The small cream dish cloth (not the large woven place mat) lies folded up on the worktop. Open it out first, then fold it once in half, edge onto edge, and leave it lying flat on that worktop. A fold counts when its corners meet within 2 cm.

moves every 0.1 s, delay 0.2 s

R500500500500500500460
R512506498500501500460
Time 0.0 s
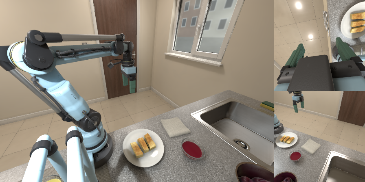C528 R486568387500600500546500411094

R530515494500503500460
R544521492500505500460
R548523491500505500464
R549524491500505500500
R548524491500505500500
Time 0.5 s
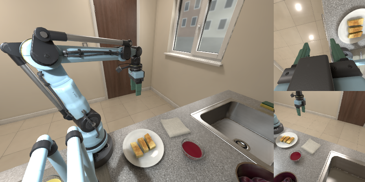C528 R498574385500600500542500409054

R548524491500505499500
R548524491500505499500
R548524491500505499500
R547523491500505500500
R545525491499505500500
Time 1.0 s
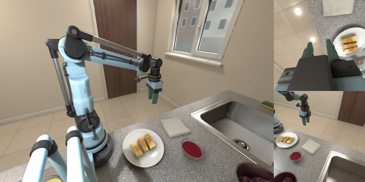C528 R523586381500600500534501406040

R543528492499504499500
R539534493500503499500
R534540494
R524533496
R511517498
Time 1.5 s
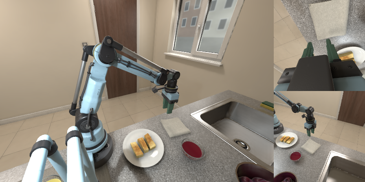C528 R545601378500600500527500404040

hold
hold
R500499500
hold
hold
hold
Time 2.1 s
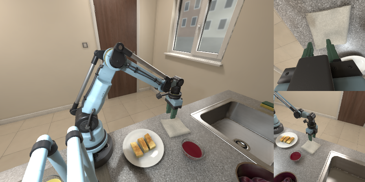C528 R549608377500600500527500404040

hold
R501516500500501500500
R502532499
R502536499500501500500
R501527499
R500515500
hold
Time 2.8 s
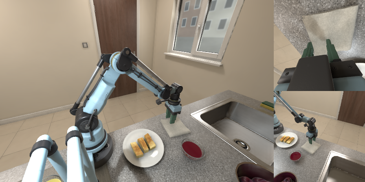C528 R550619377500600500526500403040

hold
R500500500
hold
hold
hold
R500501500
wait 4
R500501500
hold
hold
R500501500500500500497
hold
hold
hold
R500502500
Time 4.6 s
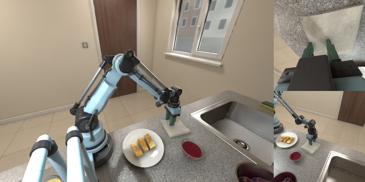C528 R550622377500600500526500403039

R500502499499500500497
R500501499
R500501499499500500497
R500502500
R500502500500500500497
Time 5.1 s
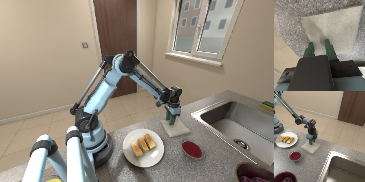C528 R550622377500600500526500403031

hold
R500501499500500500497
hold
R500502499500501500497
R500502500
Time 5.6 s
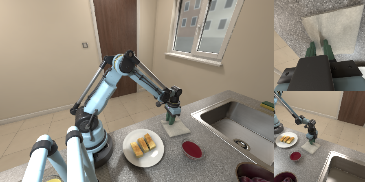C528 R550622377500600500526500403025

R500501500499500500497
hold
R500502499500500500497
hold
R500502499500500499497
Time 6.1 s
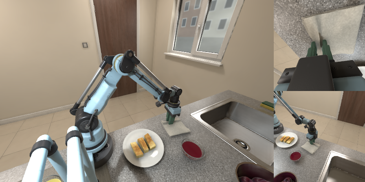C528 R550622377500600500526500403017

hold
R500501500499500500497
hold
R500502500500500500497
R500502499500500500500
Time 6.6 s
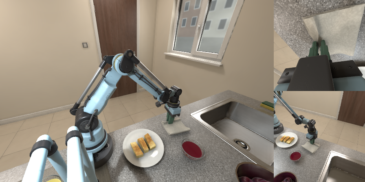C528 R550622377500600500525500403011

R500502499500500500497
hold
hold
R500501500
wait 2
R501485496
R502470492
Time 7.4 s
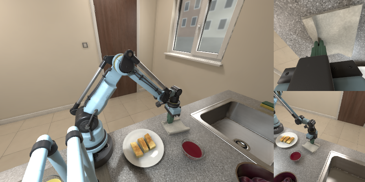C528 R550622377500600500525500403002

R504466484
R505471478
R507480472
R507491471
R507506472
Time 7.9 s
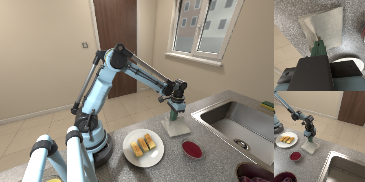C528 R551609369500600500525500403002

R505517476
R504524484
R502524492
R500516498
hold
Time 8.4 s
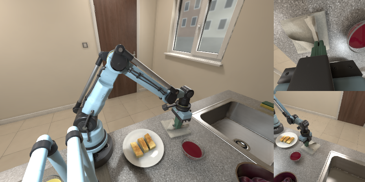C528 R554614358500600500526500403002

R500501500
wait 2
R500500500500501500524
hold
R500500500500500500500
hold
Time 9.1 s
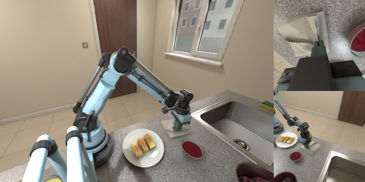C528 R554617358500600500525500403002

hold
hold
R500490501
R500471502
R500465505500507500540
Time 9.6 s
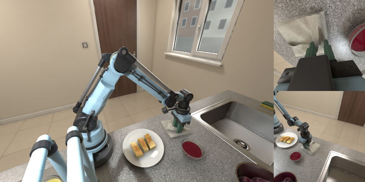C528 R554617358500600500525500403026

R500476509500520500540
R499489513500531500540
R499497516500536500540
R499500517500538500540
R499501518500539500536
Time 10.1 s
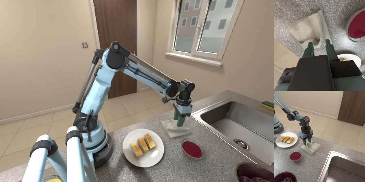C528 R554606361500600500502500400043

R499501517500538500500
R499501517500538500500
R499501517500538500500
R499501518500538500500
R499501518500538499500
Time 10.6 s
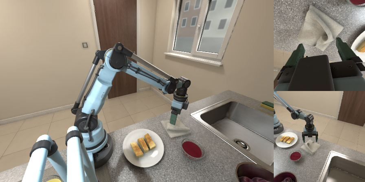C528 R554606370500600500440500420094

R499501518500538499500
R500501513500530500500
R500501507501516500500
R500500502
hold
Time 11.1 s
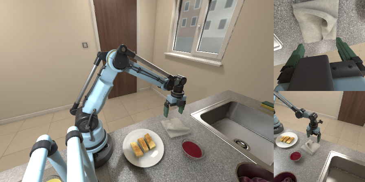C528 R553607378500600499404500471094

hold
R503501500500484500460
R505503500500468500460
R506504500500459500460
R506505500500459500500
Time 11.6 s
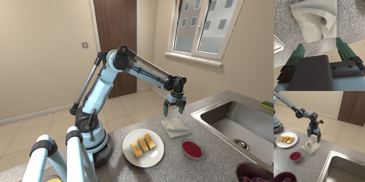C528 R553607379500600500405500469094

R507504501500459500500
R507504501500459500460
R507504501499459500467
R506504500499460500500
R506504501500459500500
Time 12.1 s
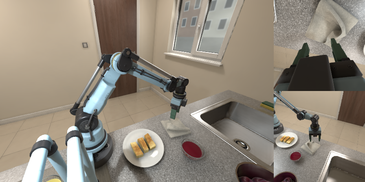C528 R557609379500600500449500414058

R506504500500459500500
R507504501500459500500
R506504500500462500500
R504502500500475501500
hold
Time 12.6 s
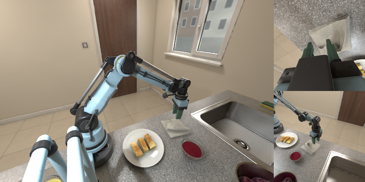C528 R560611380500600500517500402039

R500500500500498500500
hold
hold
R500512501
R500524501500501499500
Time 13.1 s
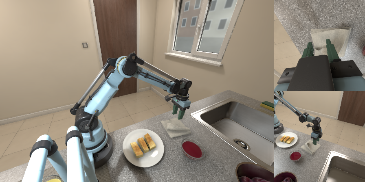C528 R561612379500600500539500408039

R500527501
R500521501
R500512500
hold
hold
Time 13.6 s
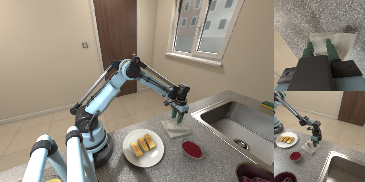C528 R561621380501600500538500408039

hold
hold
R500501500
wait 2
R500501500500500500497
R500502500
hold
R500501500
R500501500500500500497
hold
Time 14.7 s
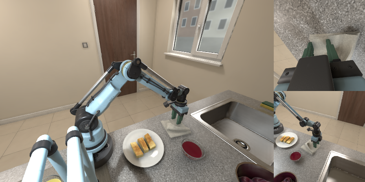C528 R561622380501600500538500408037

R500501500500500500497
R500502500
R500502500500500500497
R500501500
R500501500500500500497
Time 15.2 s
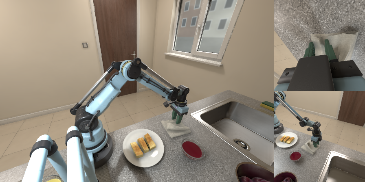C528 R561622380501600500538500407031

hold
R500502500500500500497
hold
R500501500500500500497
hold
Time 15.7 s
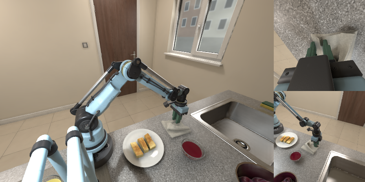C528 R561622380501600500538500407023

R500501500500500500497
R500502500
R500502500500500500497
R500501500
R500501500500500500497
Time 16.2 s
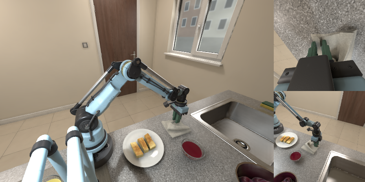C528 R561622380501600500538500407018

hold
R500502500500500500497
hold
R500501500500500500497
hold
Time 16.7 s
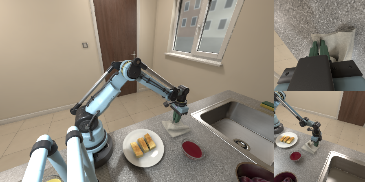C528 R561622380501600500538500407010

hold
R501502500500500500497
hold
hold
hold
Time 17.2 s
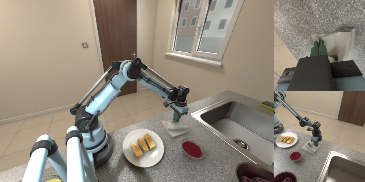C528 R561622380501600500538500407004

R500501500500500500538
hold
hold
hold
hold
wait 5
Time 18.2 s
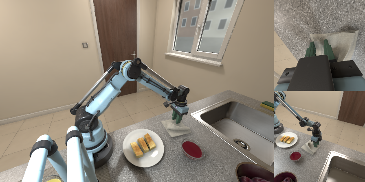C528 R561622380501600500538500407033

hold
hold
R500488500
R500478500499500501500
R500481500
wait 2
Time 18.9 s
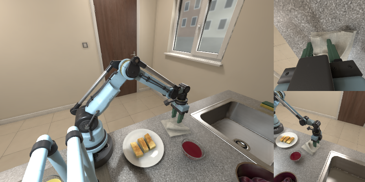C528 R561618380500600500538500407042

hold
R496495501501515500503
R493490501501531500500
R490489501500539500500
R489491501500539500500
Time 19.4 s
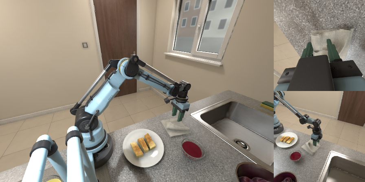C528 R560615380500600500532500405042

R489494501500539500500
R491497500500539500500
R491499499500540500500
R491500499500540500500
R491500500500539500500
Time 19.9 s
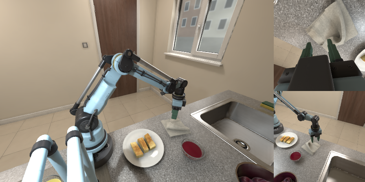C528 R555611380500600500465500406045

R491500500500539500500
R490501500500539500500
R490501500500538500500
R494500500500524500500
R498500500500510500500
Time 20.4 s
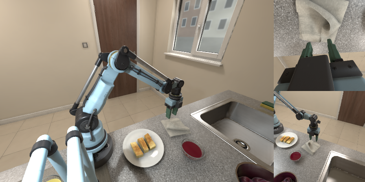C528 R551611380500600500413500450045

hold
hold
hold
R500509499500500501500
R500519499
R500525499
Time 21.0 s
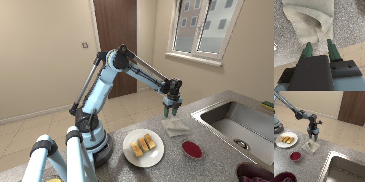C528 R549611380500600500405500470045

R500523499
R501515500
R501506500
hold
hold
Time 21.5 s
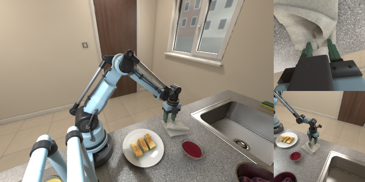C528 R549621379500600500405500470045

R500500500500500500497
hold
hold
R500500500500500500497
hold
R500500500500500500497
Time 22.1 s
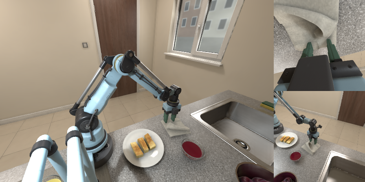C528 R549621379500600500405500470040

hold
R500500500500500500497
hold
R500500500500500500497
hold
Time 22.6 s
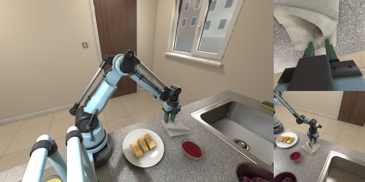C528 R549621379500600500405500470034

R500500500500500500497
hold
R500500500500500500497
hold
R500500500500500500497
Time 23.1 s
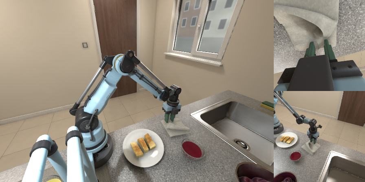C528 R549621379500600500405500470025

hold
R500500500500500500497
hold
R500500500500500500497
hold
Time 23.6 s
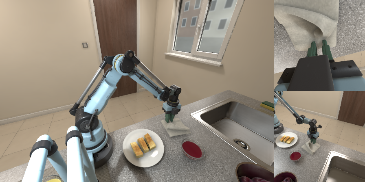C528 R549621379500600500405500470019

R500500500500500500497
hold
R500500500500500500497
hold
R500500500500500500497
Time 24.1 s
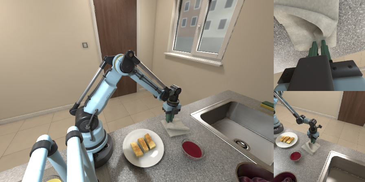C528 R549621379500600500405500470010

hold
R500500500500500500497
hold
hold
hold
